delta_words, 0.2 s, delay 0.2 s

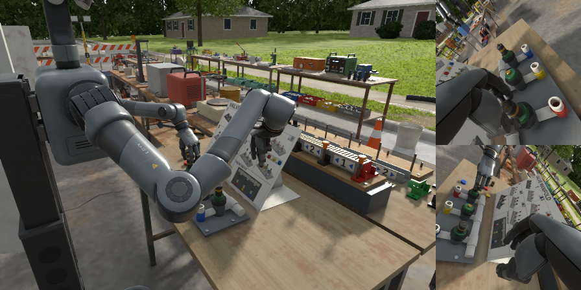R 133 388 798, -1 100 0, -12 0 99, 37, tips 16 20 123, 26 74 124, 6 74 125, -13 40 66. L -132 527 1082, 0 100 1, -67 -1 74, 38, tips 17 -20 123, 26 -74 124, 6 -74 124, -13 -40 66. Base. Camera 665, 0 39 92, 100 0 0

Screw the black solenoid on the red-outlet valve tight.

R right 1 open 1t499500500i500500501m500500500r500500500 L right 3 near 4 ccw 51 tipright 1 open 1t500500500i500499500m500499500r500500500 B500500500
